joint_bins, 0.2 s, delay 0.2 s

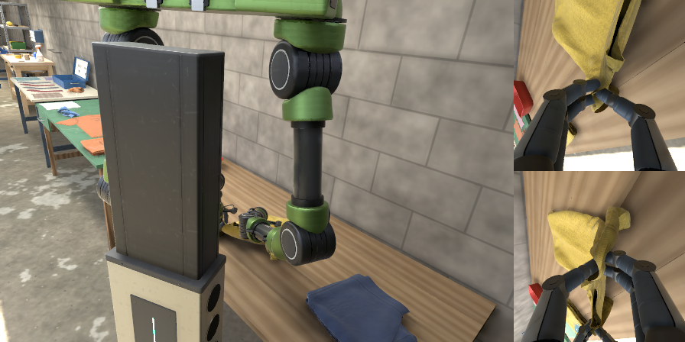R joints -45 -21 92 -90 -37 -84, 413 -60 120, 57 0 -82, -81 -17 -56, 0, tips 0 -6 141, 12 7 144, -12 7 144. L joints -20 -16 101 8 -84 29, 411 114 116, 60 1 -80, -78 -21 -59, 0, tips 0 4 141, 12 -7 144, -12 -8 145. Torso joints 836. Base. Camera -633 -384 850, 87 31 -39, 36 -93 7

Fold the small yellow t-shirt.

115 130 111 125 116 147 0 128 128 128 128 128 128 128 128 128 124 126 116 130 139 129 0 128 128 128 128 128 128 128 128 128 128 128 128 128
